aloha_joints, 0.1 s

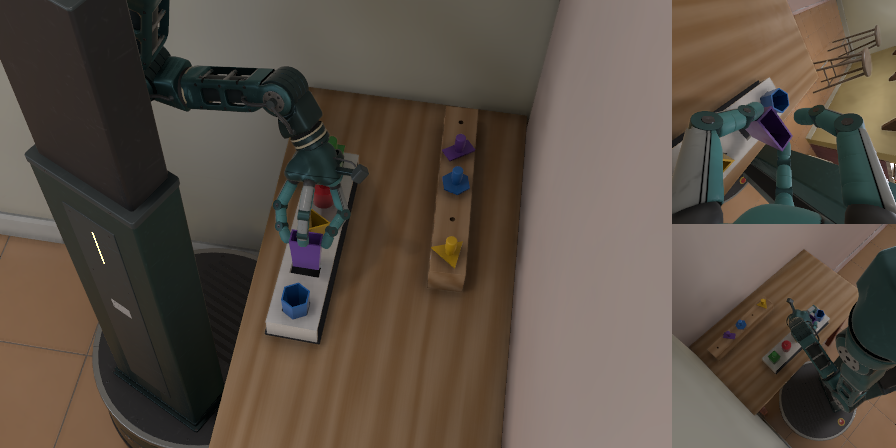R joints 75 -19 126 -17 -68 125, 16 -299 942, -69 -33 -64, -66 64 38, 47, tips 0 -36 152, 19 11 149, -32 18 152. Torso joints 772. Base. Camera -651 -833 2247, 46 32 -83, 58 -81 0
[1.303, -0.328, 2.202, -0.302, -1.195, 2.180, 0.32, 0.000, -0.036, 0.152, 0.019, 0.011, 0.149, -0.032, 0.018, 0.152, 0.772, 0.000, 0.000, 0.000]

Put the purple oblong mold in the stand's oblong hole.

[1.289, -0.330, 2.191, -0.330, -1.194, 2.223, 0.22, 0.000, -0.026, 0.150, 0.019, 0.011, 0.149, -0.019, 0.010, 0.149, 0.772, 0.000, 0.000, 0.000]
